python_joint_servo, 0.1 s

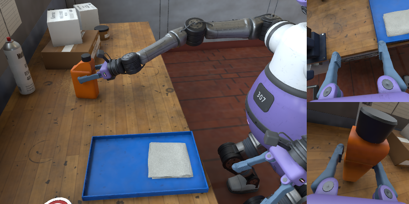R joints 90 8 -110 38 -151 42 89, 858 -211 113, 92 -25 -31, -26 -97 0, 72. L joints 89 98 -80 133 -112 61 42, 442 421 146, 71 0 -71, 0 -100 0, 100. Torso joints 113. Camera 709 722 645, -12 -79 -60, -99 15 0
right.servo_j([1.563, 0.143, -1.918, 0.655, -2.635, 0.726, 1.547])
right.gripper.move(0.072)
left.servo_j([1.554, 1.708, -1.393, 2.322, -1.949, 1.058, 0.726])
left.gripper.move(0.100)
torso.move(0.113)

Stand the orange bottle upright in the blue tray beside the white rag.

right.servo_j([1.563, 0.146, -1.918, 0.659, -2.637, 0.727, 1.549])
right.gripper.move(0.047)
